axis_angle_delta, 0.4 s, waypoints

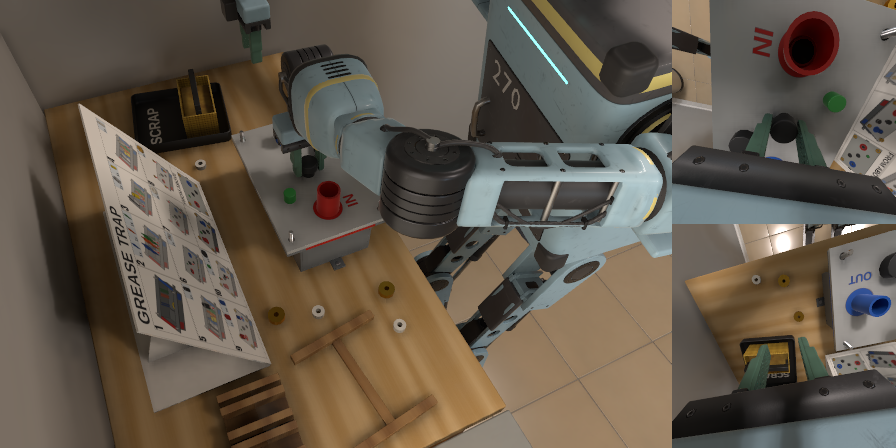R 458 -352 1061, 0 0 -100, -16 99 0, 40. L 405 -108 979, 0 1 -100, 99 16 0, 33. Base. Camera 559 524 1705, -19 -55 -81, -96 26 5

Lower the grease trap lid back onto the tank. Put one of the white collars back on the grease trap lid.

right position: 0.0 0.0 0.0; rotation: -0.11 0.03 0.99 0.9
left position: 0.0 0.0 0.0; rotation: -0.95 -0.31 0.10 0.2; gripper: 4.6
base: 0.0 0.0 0.0
